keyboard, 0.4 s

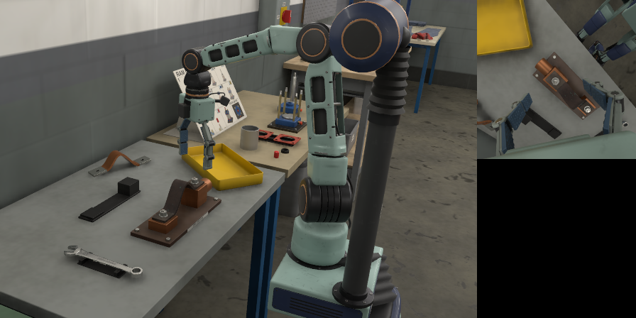R -88 551 1373, 0 100 -1, 59 -1 -81, 119. Base. Camera 704, 2 37 93, 100 -7 0

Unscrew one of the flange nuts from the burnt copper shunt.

> f39 w4 x68
